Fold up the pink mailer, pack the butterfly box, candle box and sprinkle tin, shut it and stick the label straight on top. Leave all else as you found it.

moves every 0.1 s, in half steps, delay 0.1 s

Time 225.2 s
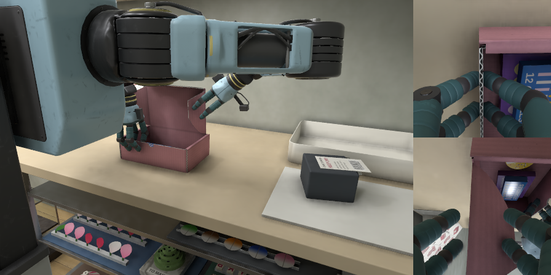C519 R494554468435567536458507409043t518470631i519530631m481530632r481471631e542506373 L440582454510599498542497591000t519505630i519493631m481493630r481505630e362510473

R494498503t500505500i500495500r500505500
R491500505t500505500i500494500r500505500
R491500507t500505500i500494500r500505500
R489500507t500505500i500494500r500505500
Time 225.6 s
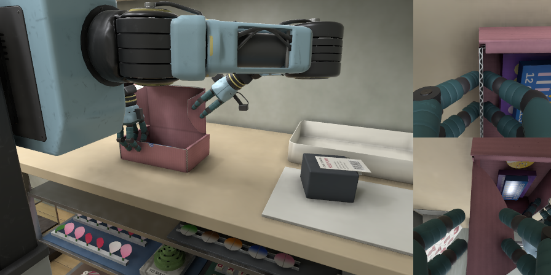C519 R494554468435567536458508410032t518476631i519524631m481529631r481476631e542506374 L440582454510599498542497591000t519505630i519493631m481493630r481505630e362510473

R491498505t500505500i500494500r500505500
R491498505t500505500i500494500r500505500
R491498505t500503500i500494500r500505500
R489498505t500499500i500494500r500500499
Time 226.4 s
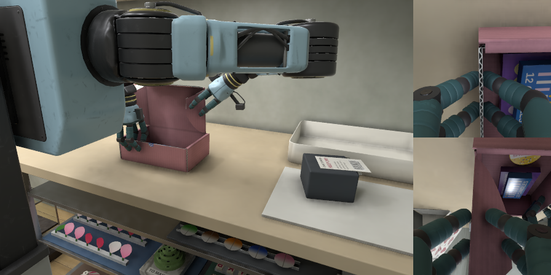C519 R491554471435567536458507409012t518482631i519510631m481529631r481481631e541506376 L440582454511599498542497591000t519505630i519493631m481493630r481506630e362510473

Rt500504499i500496498m500495499r500505499
Rt500509497i500490495m500487497r500512496
Rt500513494i500484490m500480494r500519492
R496498498t500511496i500485492m500484496r500516494
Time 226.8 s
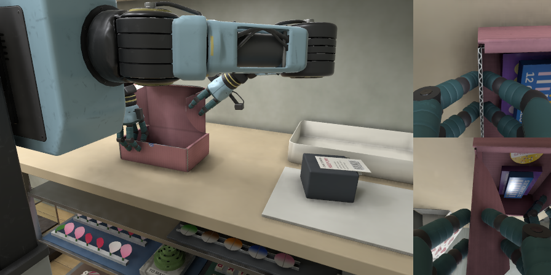C519 R491554471435567536458507410007t518483631i519507631m481527631r481483631e541507377 L440582454511599498542497591000t519505630i519493631m481493630r481506630e362510473

Rt500506498m500494499r500510496
Rt500505499i500483491m500501501r500508497
Rt500505498i500481489m500501501r500508497
Rm500494497
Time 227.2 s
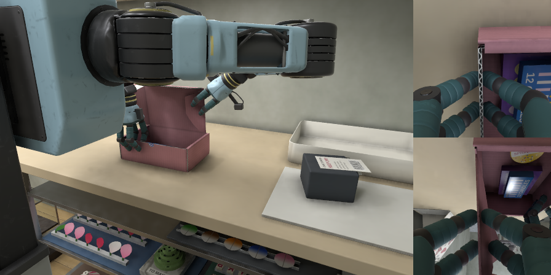C519 R491554471435567536458507410000t519489629i519506630m481514628r481491628e541506377 L440582454511599498542497591000t519505630i519493631m481493630r481506630e362510473

hold
hold
R500498496m500497499
R502496496
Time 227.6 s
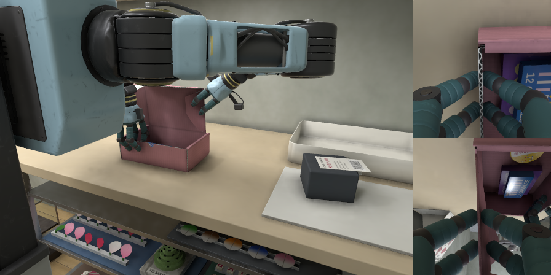C519 R491554471435567536458507410000t519490628i519505630m481512627r481491628e541506377 L440582454511599498542497591000t519505630i519493631m481493630r481506630e362510473

hold
Rr500507497
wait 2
Lt500488494i500521488m500519489r500480488
Lt500499500i500499500m500501500r500501500
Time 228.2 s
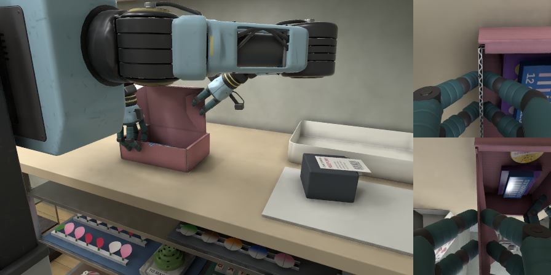C519 R491554471435567536458507410000t519490628i519505630m481512627r481491628e541506376 L440582454511599498543497590000t519505630i519493631m481493630r481506630e362510473

R498498498i500481488 Lt500502500i500498500m500498500r500502500
Rm500497498 Lt500504500i500496500m500496500r500504500
Lt500511500i500490500m500490500r500510500
Lt500525499i500478499m500477500r500524499
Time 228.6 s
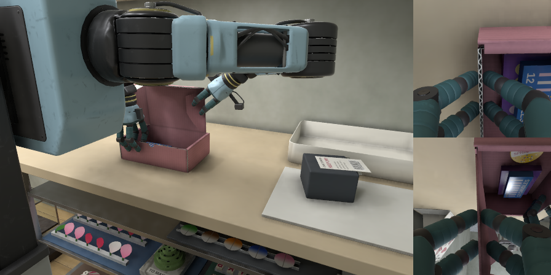C519 R491554471435567536458507410000t519490629i519505630m481512627r481491628e541506376 L440582454511599498543497590002t519508631i519490631m481491630r481509631e362510473

Ri500482489r500506497 Lt500520500i500482500m500482501r500520500
Rm500496499 Lt500512500m500488500r500513500
Rr500506498 Li500496500r500504500
hold
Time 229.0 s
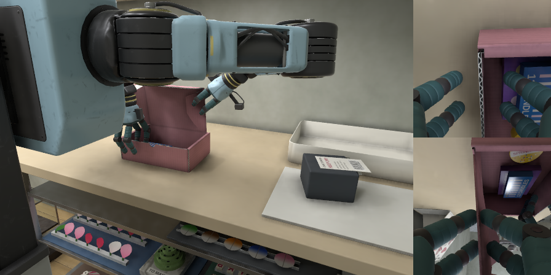C519 R491554471435567536458507410000t519489629i519505629m481512627r481492628e541506376 L440582454511599498543497590040t519529631i519472631m481473631r481528631e362510473

hold
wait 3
L498490498
Rt500505499m500495498 L498478498
L496454500
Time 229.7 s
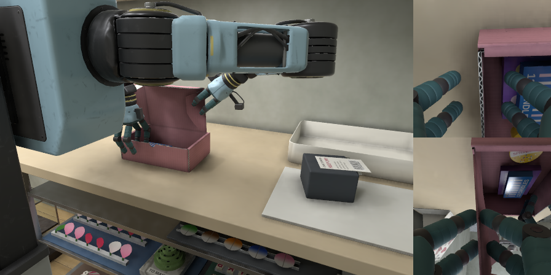C519 R491554471435567536458507410000t519489629i519505629m481512627r481491629e541506376 L440581454511599498543497590043t519530631i519471631m481471631r481529631e362510473

L494430501500500498500
L474418515499502492500
L442424538496502479500
L409436560491502469500
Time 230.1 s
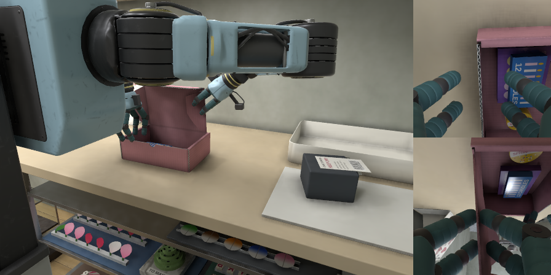C519 R491554471435567536458507410000t519489629i519504629m481511627r481491629e541506376 L438570455513599498543496590043t519530631i519471631m481471631r481529631e359506473

L387444574490502463500
L388450586488502460500
L403454598488502458500
Rt500502499i500489494m500501500r500499500 L432456611489502457500
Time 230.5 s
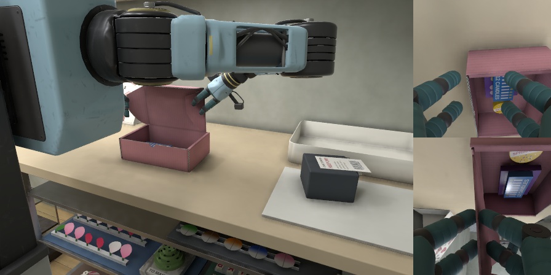C519 R491554471435567536458508410000t519489629i519504629m481511627r481491629e541506376 L423561466531595493543493590043t519530631i519471631m481471631r481529631e330505462

L460458628489502453500
L494464630489504453500e502500504
Rr500502499 L525476623491502455500
L548488598492502461500
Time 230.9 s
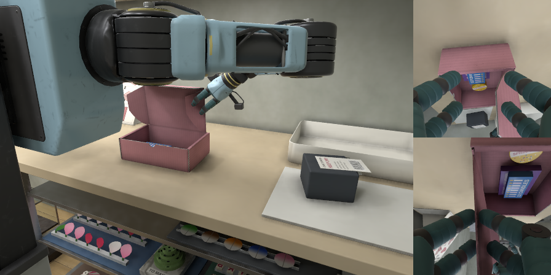C519 R491554471435567536458508410000t519487630i519504629m481513627r481489629e541506377 L416553489558580484542488590043t519530631i519471631m481471631r481529631e320506453

L555498564495500471500
L547502533498500482500
L529502511
Ri500490495
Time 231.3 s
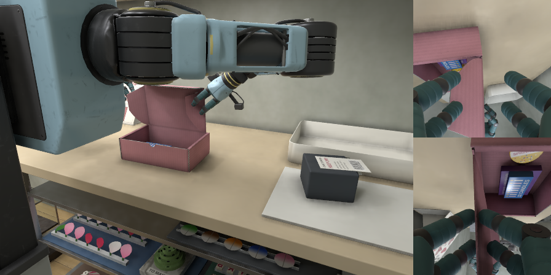C519 R491554471435567536458507410000t519487630i519504629m481513627r481489629e541506377 L424553501570569481540484590043t519530631i519471631m481471631r481529631e328508459

hold
L500500496500500500500
hold
L502498496
R502502500498500500500 L513498493500498500500
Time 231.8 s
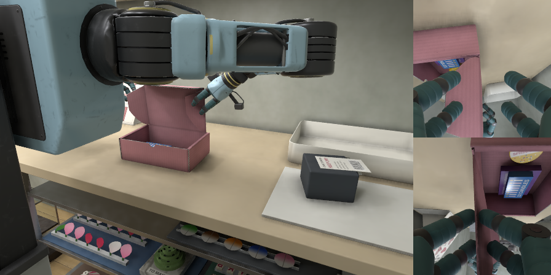C519 R491554471435567536458507410000t519487630i519504629m481513627r481489629e541506376 L425553501570568481540484590043t519530631i519471631m481471631r481529631e329508460

R502504502498500502500 L526498487
R504506504496500502500 L531500477500496500500
R502504504496500502500t500504498m500498498 L529500471
R502502502t500505498i500488493m500496498r500505499 L528500465
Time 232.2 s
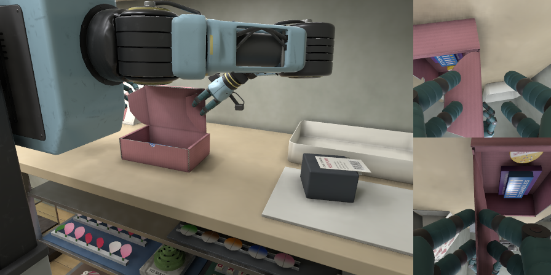C519 R491554472435567535458506410000t519487630i519504629m481513627r481489629e540507377 L428553499571568482539484591043t519530631i519471631m481471631r481529631e330508461

Rt500506498i500486492m500495497r500507498 L528500463
Rt500503499i500490495m500501500r500502500 L532500463
Rm500501500r501500500 L536500468
Rt500504499i500492496 L539500474
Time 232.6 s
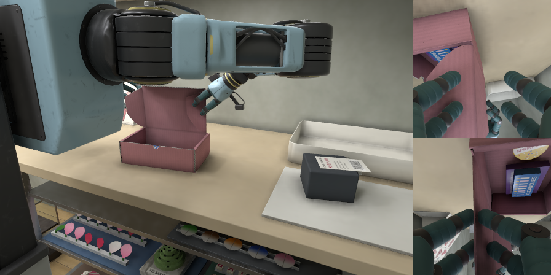C519 R491555472434567534458505409000t518487630i519503629m481512626r481491629e540507379 L433553494571569483538484591043t519530631i519471631m481471631r481529631e330508461

Rt500505499i500491496m500498500 L538500480m500499501
Rt500507498i500491495m500496499r500508496 L528500487
Rt500509497i500490495m500494499r500510495 L515498494
Ri500490494m500494498
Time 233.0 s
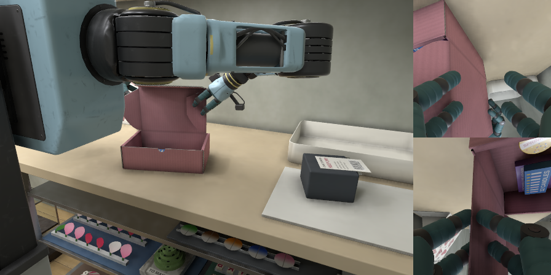C519 R492555472434567534458505409000t518486630i519502629m481513626r481492628e540507379 L439553490571569483538484591043t519530631i519471631m481471631r481529631e333509463

Rm500493497r500508496
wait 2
Lm500498500
hold
L500498496
Rt501509496i500491495 L502498496
Lm500498499
hold
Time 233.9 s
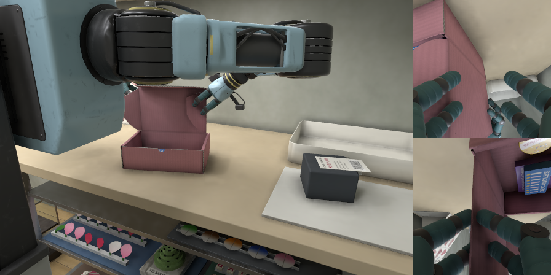C519 R492555472434567534458505409000t518486630i519502628m481513626r481493628e540507378 L440553490571568483538484591043t519530631i519471631m481471631r481529631e333508464

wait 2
L507500493t500495500i500505500m500504500r500495500
L515500492m500504501
L521500490t500495500i500505500
Ri500491496r500508496 L523500490t500499500i500502500r500499500
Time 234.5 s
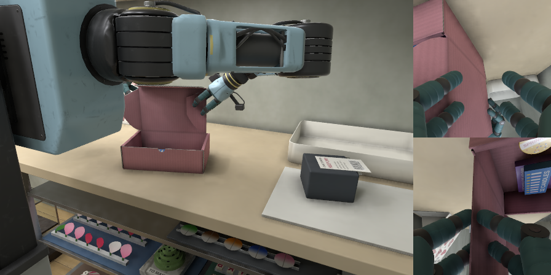C519 R491555472434567534458505409000t518486630i519502628m481513626r481493628e540507378 L441553490571568482538484591037t519527631i519473631m481474630r481526631e334509464

R498502496504502498500 L517500492502500498500t500495499i500508499m500507499r500493499
R495502489510502497500 L509502489506500497500t500491497i500514496m500513496r500486496
R492504481519502492500 L500506484517500494500t500489497i500515496m500514496r500485496
R489506475527500489500 L493508475527500491500t500503501i500496501m500496501r500504501
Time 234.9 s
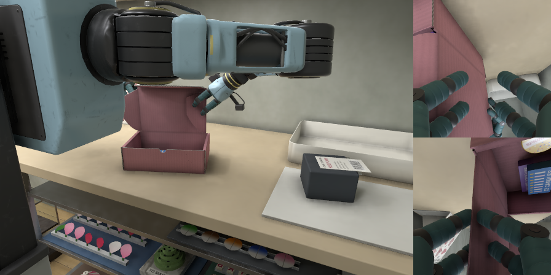C519 R491555472435567535458506409000t518486630i519502629m481514626r481493628e540507377 L444553489571568483538483591028t519523631i519478631m481478631r481522631e336509465

R487510468534500486500 L487512468536500486500
R484514466540500482500 L484516466540500482500t500507502r500510503
R482518466542502480500 L484520464542500480500m500493502
R481520468544502481500 L484522464542500480500m500493501
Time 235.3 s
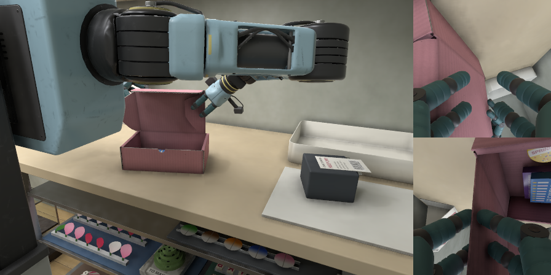C519 R490556468440564548459527413000t518486630i519502629m481513625r481493628e543508368 L443555485576565495536464586028t519523631i519479631m481480630r481522631e330509461

R481522470542500480500i500493496m500495499r500509495 L486526466544500481500
R483524470542500480500 L485528468544500483500i500499500m500494501
R485528472540502480500 L487530470542500482500m500494501
R487530472540502482500 L489530471540500482500m500494501
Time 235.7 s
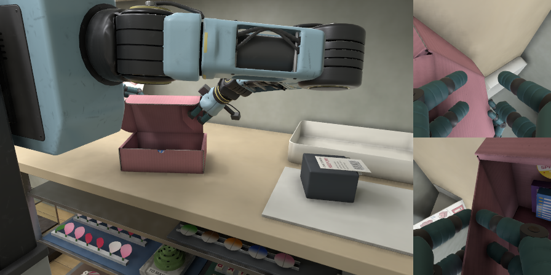C519 R488558464445557562463549421000t518486630i519502628m481512625r481492628e544509359 L441558480582557509532442575030t519523631i519477631m481478631r481523631e323511455

R489532475534500486500t500511496i500489494m500499502r500511495 L493526475534500484500m500495501
R490530479527500489500 L496522479528502487500
R494522485519500492500 L499514488519500492500
R499516492
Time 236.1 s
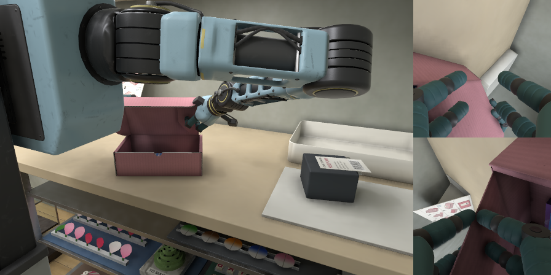C519 R486561460450546574468569435000t518487630i519502628m481511626r481489628e544511354 L439563475587545520525423559031t519524631i519477631m481477631r481523631e319515451

Rt500507497i500490494m500498499r500514494 Lm500498501
Rt500504498m500497499r500514494 Lm500500501
Lm500502500
Rt500505498i500491495m500498500 Lm500504499
